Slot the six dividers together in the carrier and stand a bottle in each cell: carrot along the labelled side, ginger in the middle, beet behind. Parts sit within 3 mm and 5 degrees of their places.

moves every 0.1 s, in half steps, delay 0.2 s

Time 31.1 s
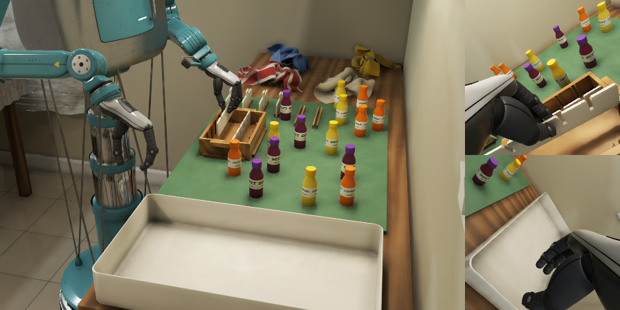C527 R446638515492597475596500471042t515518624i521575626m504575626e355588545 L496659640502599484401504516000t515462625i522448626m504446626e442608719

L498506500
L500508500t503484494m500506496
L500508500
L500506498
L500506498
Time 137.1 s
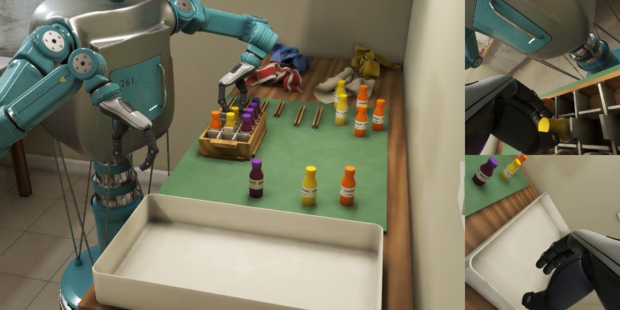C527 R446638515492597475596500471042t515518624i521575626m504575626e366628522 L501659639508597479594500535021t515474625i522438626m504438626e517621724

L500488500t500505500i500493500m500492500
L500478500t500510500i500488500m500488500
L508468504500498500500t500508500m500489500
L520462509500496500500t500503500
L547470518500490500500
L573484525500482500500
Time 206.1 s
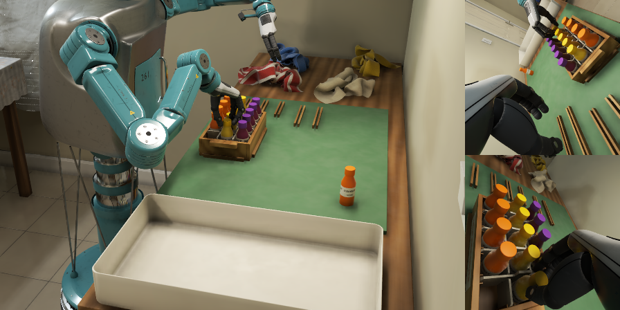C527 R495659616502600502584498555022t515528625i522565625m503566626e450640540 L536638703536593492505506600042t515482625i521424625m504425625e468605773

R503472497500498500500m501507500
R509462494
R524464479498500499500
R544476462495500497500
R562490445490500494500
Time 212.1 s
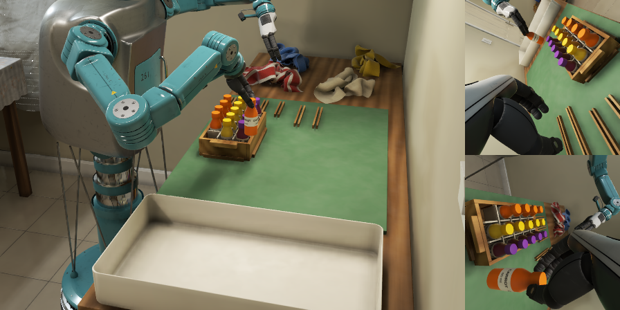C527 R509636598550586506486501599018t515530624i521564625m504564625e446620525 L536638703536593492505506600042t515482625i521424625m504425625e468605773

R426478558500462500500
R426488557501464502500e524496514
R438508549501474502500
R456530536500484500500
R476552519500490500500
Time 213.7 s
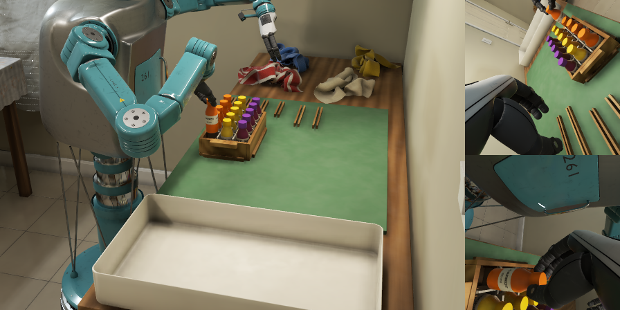C527 R484645619542586527445501584018t515530624i521563625m504564625e448627530 L536638703536593492505506600042t515482625i521424625m504425625e468605773

R501524498
R500538500
R500548500
R499548498
R499540498
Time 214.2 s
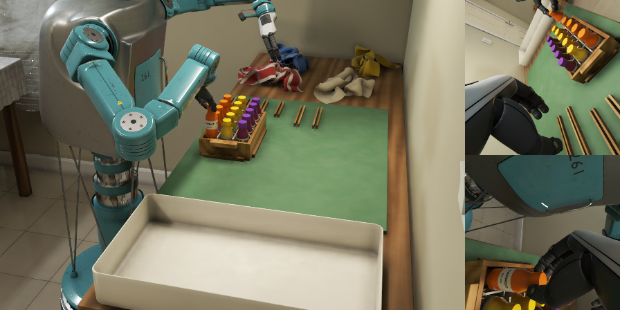C527 R484650618540587528445498584018t515530624i521563625m504564625e445630529 L536638703536593492505506600042t515482625i521424625m504425625e468605773

R498528501
R500518500
R500510500
hold
hold
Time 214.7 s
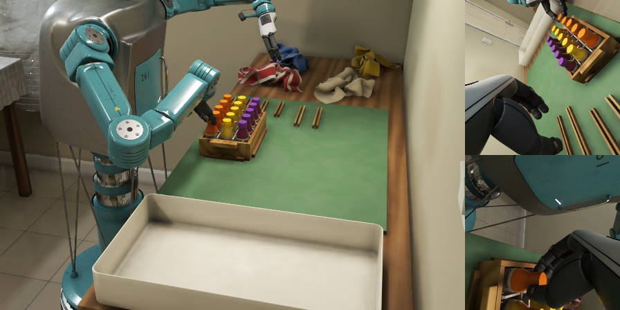C527 R484659618540587528445498584018t515530624i521563625m504564625e442634529 L536638703536593492505506600042t515482625i521424625m504425625e468605773

R500498500498500501500
R500496500496500501500
hold
hold
R498502501
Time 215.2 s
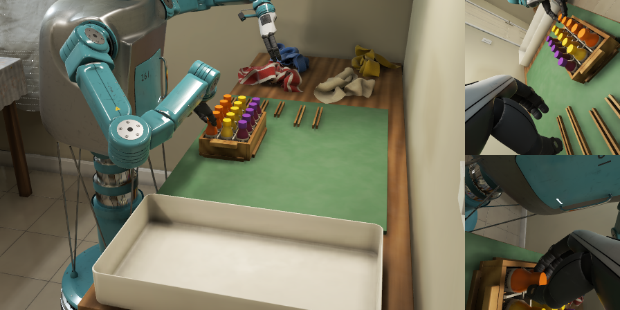C527 R484659618540588527446499584018t515530624i521563625m504564625e442634530 L536638703536593492505506600042t515482625i521424625m504425625e468605773

hold
R500502500
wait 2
R500502500t500510498i500494499m500496499
Rt500503500i500498500m500499500
Rt500499500i500501500m500501500
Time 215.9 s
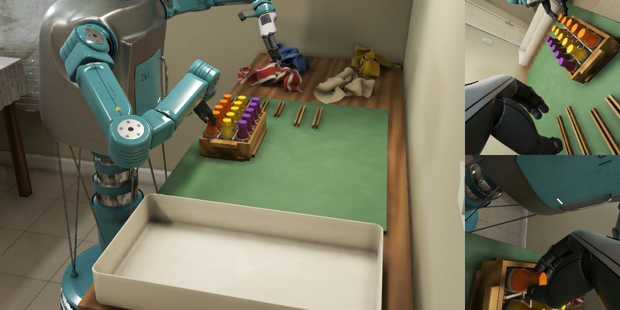C527 R484660618540588527445499584018t515530624i521563625m504564625e443634530 L536638703536593492505506600042t515482625i521424625m504425625e468605773

Rm500501500
Rt500499500i500502500m500502500
R500500500t500498500i500503500m500503500
R500488500t501494500i500506500m500506500
R499476498t501489500i500511500m500511500
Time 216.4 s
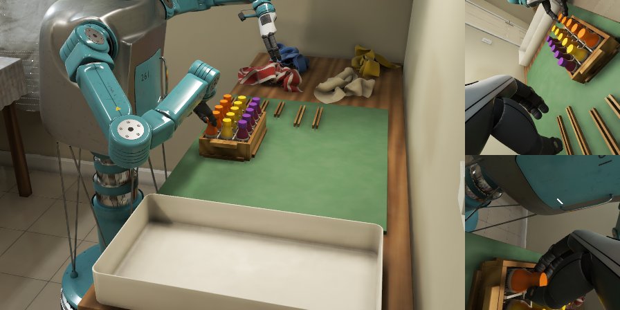C527 R484660618540588527446499584022t514528625i521565625m504565625e442634530 L536638703536593492505506600042t515482625i521424625m504425625e468605773

R500462494t501485500i500515500m500515500
R503452481500504500500t500483500i500518500m500517500
R509450454501512502500t500482500i500518500m500518500
R514452428501522504500t500487500
R516452409503528503500
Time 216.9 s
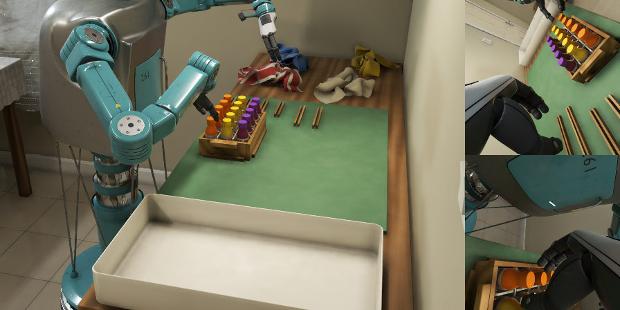C527 R484652616540588527446499584054t515513625i521582625m504582626e444631528 L536638703536593492505506600042t515482625i521424625m504425625e468605773

R518454402503530503500
R519456400501530504500e434450461
R520456402501530504500
R516458411501526504500
R513466424501520502500
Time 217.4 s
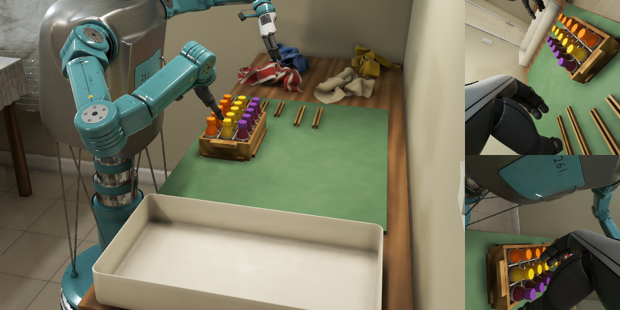C527 R488639590543589517471496596079t515500625i521594625m504594626e425617516 L536637703536593492505507600042t515482625i521424625m504425625e468605773

R511476446500512500500
R506486467500506500500
R502494485
R501498496
hold
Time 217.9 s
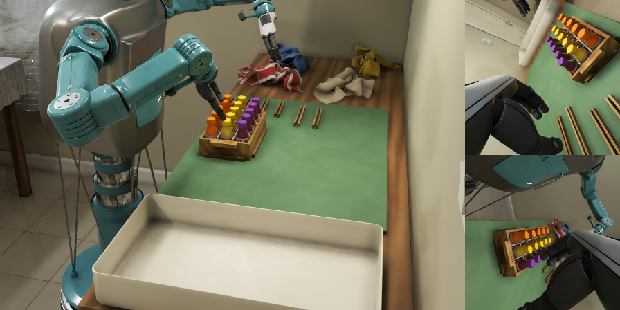C527 R491632575544589512483495598079t515499625i521594625m504594626e419613514 L536638703536593492505506600042t515482625i521424625m504425625e468605773

hold
hold
R501504510499500502500t500504500i500495500m500495500
R500506525499498502500t500509500i500489500m500489500
R500512548498494507500t500510500i500488500m500488500
R500516570495488512500t500510500i500488500m500488500
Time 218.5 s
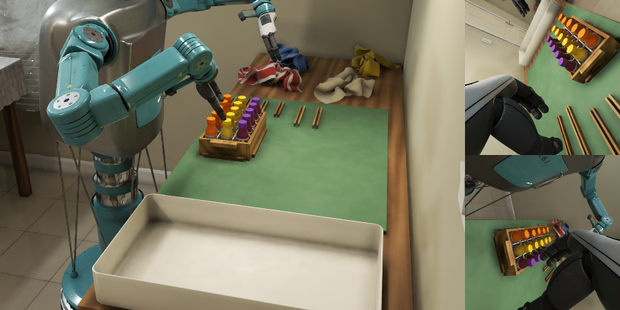C527 R491632575543589512484495599078t515500625i521593625m504593626e420613514 L536638703536593492505506600042t515482625i521424625m504425625e468605773

R499520591492484517500t500509500i500495500m500495500
R500524603489480520500t500509500i500495500m500495500e610518548
R500526610489478521500t500500499e615512561
R500526610489478521500t500503499i500493499m500495499
R498526610489478521500t500502500i500498500m500498500
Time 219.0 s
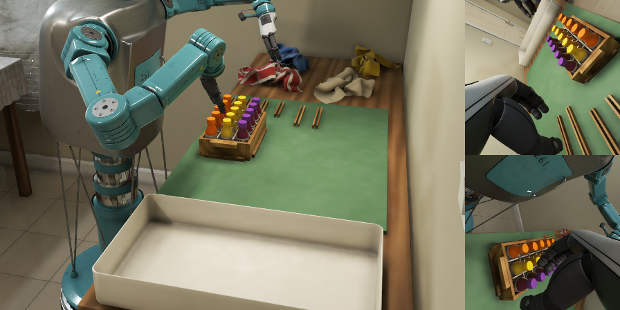C527 R491637595531594510473498596049t515515625i521578625m504579626e440618521 L536638703536593492505506600042t515482625i521424625m504425625e468605773

R498526610489478521500t500505500i500498500m500499500
R500526612489478521500t500501500i500502500
R499526608489480521500t500501500
R498528596492484517500
R498528579495488512500
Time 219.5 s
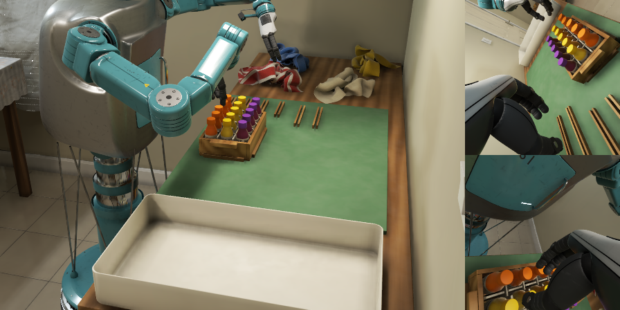C527 R490644624509599504454501589041t515519624i521574625m504575625e467620545 L536638703536593493505506600042t515482625i521424625m504425625e468605773

R500526548
R499522521501498502500
R500514506
R501506502
hold
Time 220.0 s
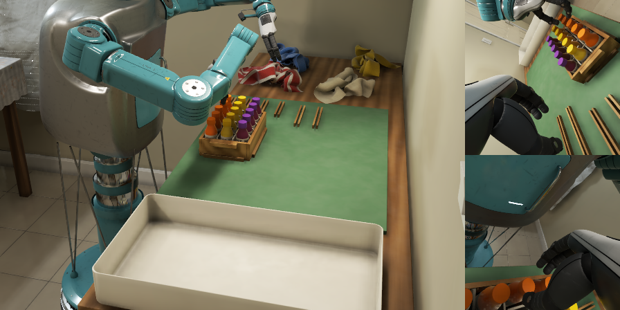C527 R489651641499600499446500584041t515519624i521575625m504575625e475623562 L536638703536593492505506600042t515482625i521424625m504425625e468605773

hold
hold
R499514498499500498500t500505500i500496500m500495500
R499530498
R499534498i500496500m500495500
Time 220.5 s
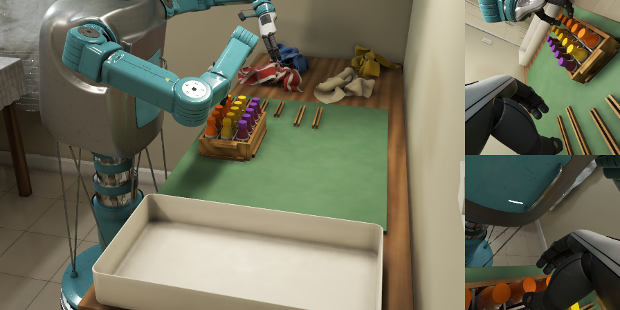C527 R489652641499600500446500584041t515519624i521575625m504575625e475623562 L536638703536593492505506600042t515482625i521424625m504425625e468605773

R500530500t500504500i500496500m500495500
R502518499t500504500i500496500m500495500
Rt500504500i500496500m500495500
R500500500t500504500i500496500m500495500
Rt500504500i500496500m500495500
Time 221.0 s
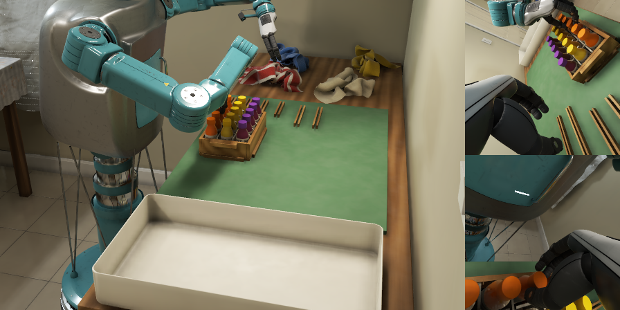C527 R489659641500600500446500584027t516526624i521569625m504567625e474627562 L536638703536593492505506600042t515482625i521424625m504425625e468605773

Rt500504500i500496500m500495500
Rt499500500i500496501m500499500
Ri500496500
R500498500t500502499i501500500m500498499
R500490500t501508498i500498499m500496499e503488497
R500478500t501512497i500496498m500495498
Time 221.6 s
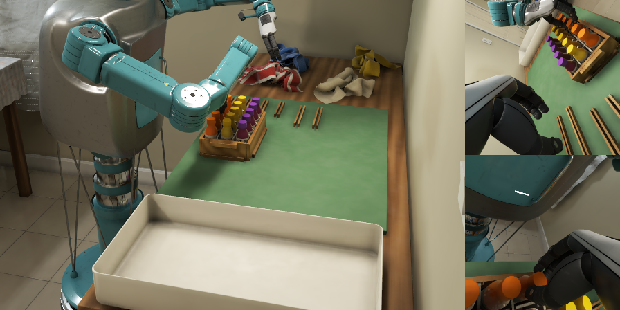C527 R489659641500600500446500584020t515527625i521563626m504563626e474627562 L536638703536593492505506600042t515482625i521424625m504425625e468605773

R500472500i500494498
R500472500
R500482500t500512497m501495498
Rt501513497i499493498m501494498
Rt501514497
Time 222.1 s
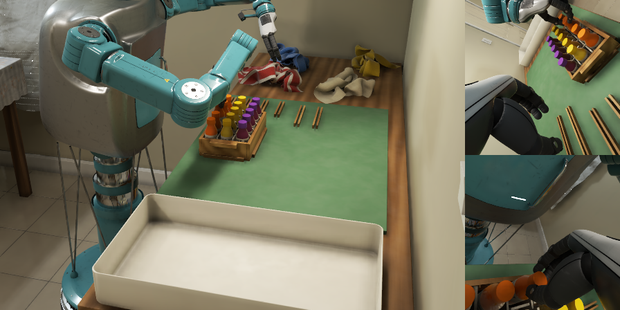C527 R489653641500600500446500584017t516529624i522562625m504562626e475623562 L536638703536593492505506600042t515482625i521424625m504425625e468605773

hold
hold
hold
R502508501502500499500
R504516501
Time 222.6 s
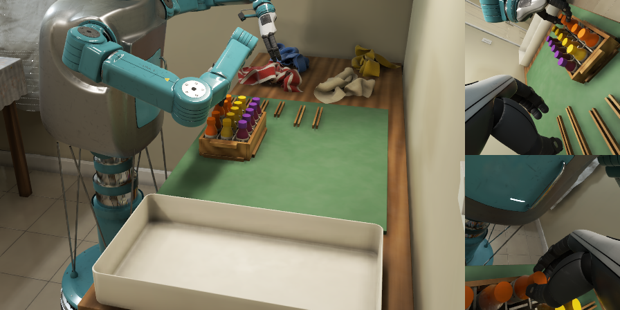C527 R489653641500600500446500584017t516530625i521563625m504562626e475623562 L536638703536593492505506600042t515482625i521424625m504425625e468605773

R504522499502500499500
R502522499
R500518500
R500512500
hold
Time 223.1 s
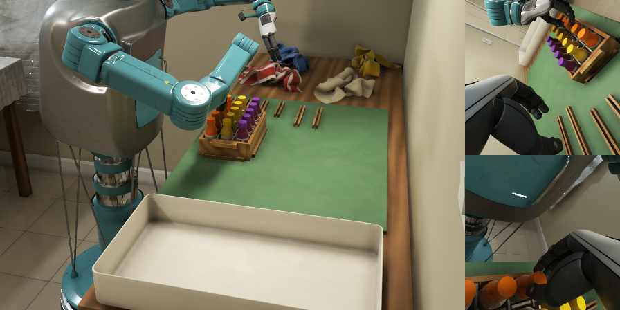C527 R490657641500600501446499584017t516530625i521563625m504562626e474626561 L536638703536593492505506600042t515482625i521424625m504425625e468605773

hold
R500500500
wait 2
Rt500507498i500496499m500497499
R500500500500498500500t500499500i500499500m500499500
Ri500501500m500501500
Rt500499500i500502500m500502500
Rt500499500i500503500m500503500
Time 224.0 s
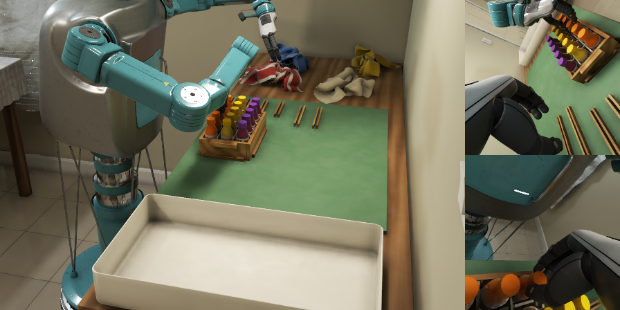C527 R490659641500600501445499583019t516528625i521563625m504562626e474626561 L536638703536593492505506600042t515482625i521424625m504425625e468605773

R500498500t500497500i500503500m500503500
R500490500t500492500i500508500m500509500
R499478498t499488500i500513500m500513499
R500466492500502500500t499489499i500512500m500512499
R501460479500504500500i500507500
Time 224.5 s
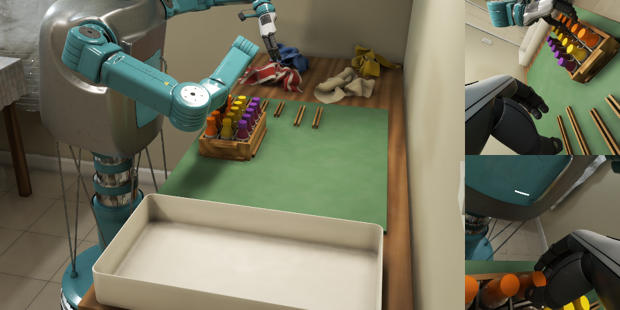C527 R490657641500600501445499583031t516523625i521570625m504570626e474625561 L536638703536593492505506600042t515482625i521424625m504425625e468605773

R502460452500508500500t500497500
R503464425499512498500
R502468406499516498500
R500470399498520499500e454478417
R502470396498520499500
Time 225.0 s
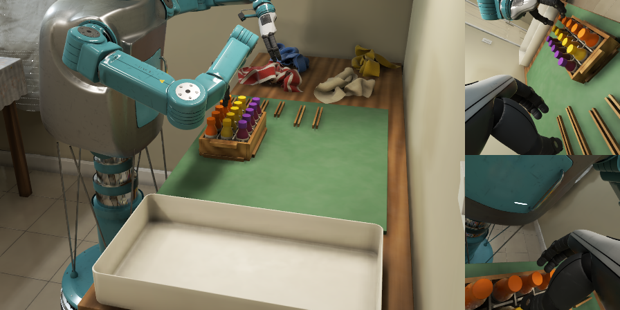C527 R490648631501600501450500586050t515514624i521579625m504579625e472622553 L536638703536593492505507600042t515482625i521424625m504425625e468605773

R502468396498520499500
R502470396498520499500
R502470398498520499500
R504470398498520499500
R505470400498520499500
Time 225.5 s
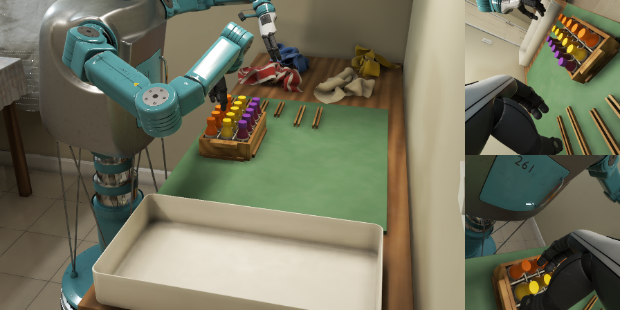C527 R491639601504600499468502595050t515514625i521579625m504579625e454616530 L536638703536593492505507600042t515482625i521424625m504425625e468605773

R501474409499516498500
R501480425499512498500
R501486448e473482482
R502490468498504501500
R500494485
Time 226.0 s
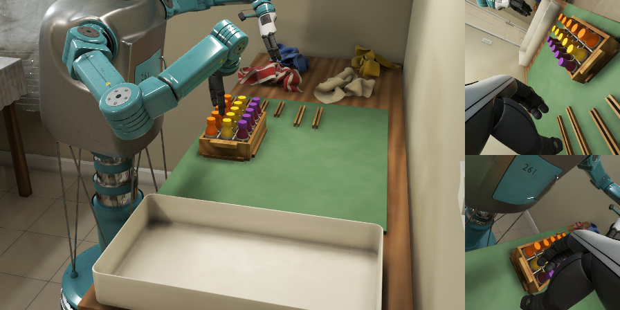C527 R491633579505600498482503598050t515514625i521579625m504579625e443612522 L536638703536593492505507600042t515482625i521424625m504425625e468605773

hold
hold
hold
hold
hold
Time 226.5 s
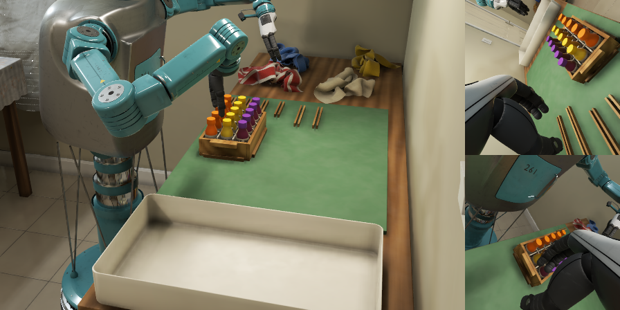C527 R491631575505600497483503599050t515514625i521579625m504579625e441610520 L536638703536593492505506600042t515482625i521424625m504425625e468605773

hold
hold
hold
hold
hold
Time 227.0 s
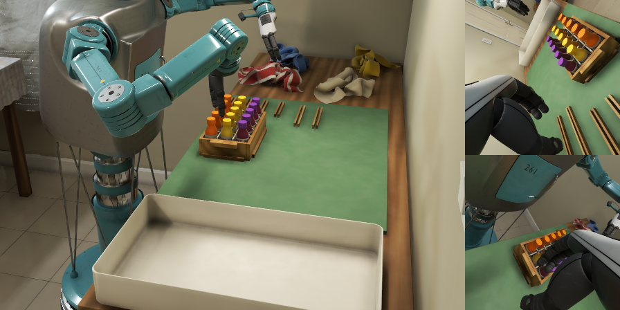C527 R491632575505600497483504599050t515514625i521579625m504579625e441610520 L536638703536593492505506600042t515482625i521424625m504425625e468605773

done
